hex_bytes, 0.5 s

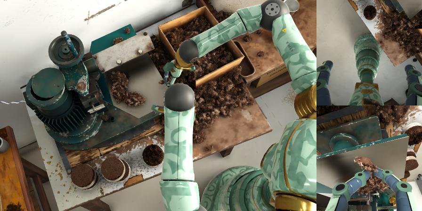R -38 1094 527, -45 89 -11, 24 1 -97, 0, tips 0 -2 97, 0 9 97. L 4 876 294, 0 100 0, 33 0 94, 83, tips 0 50 96, 0 -49 97. Camera 1341, -5 93 37, 100 6 0

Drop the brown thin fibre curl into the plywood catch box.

BF14717219BB7C1B36FFF8008008008008008007FE804800800800800000800800800800800800
